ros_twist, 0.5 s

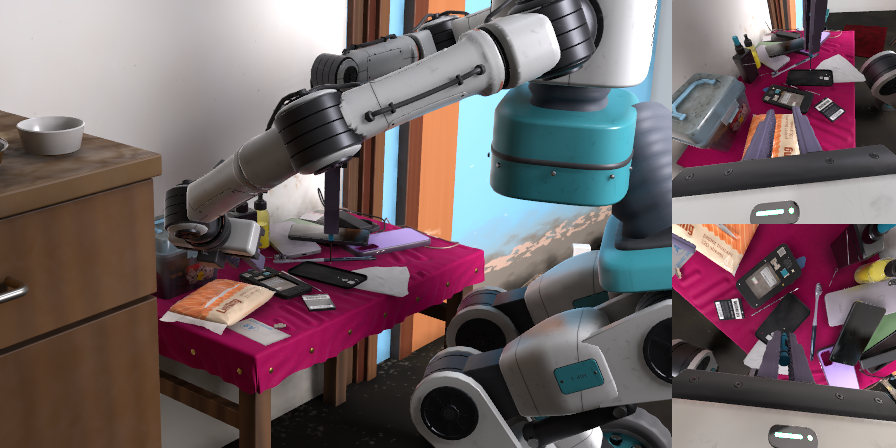R 424 -101 93, 0 0 -100, 30 -96 0, 12. L 509 76 80, -1 -82 -57, -100 1 0, 30. Base. Camera -95 1618 706, 27 -91 -32, -96 -29 2

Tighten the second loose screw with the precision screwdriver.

right_twist: {linear: {x: 0.144, y: 0.063, z: 0.006}, angular: {x: 0.00, y: 0.00, z: -0.40}}
right_gripper: {position: 0.000}
left_twist: {linear: {x: 0.000, y: 0.000, z: 0.000}, angular: {x: 0.00, y: 0.00, z: 0.00}}
left_gripper: {position: 0.030}
cmd_vel: {linear: {x: 0.000, y: 0.000}, angular: {z: 0.000}}
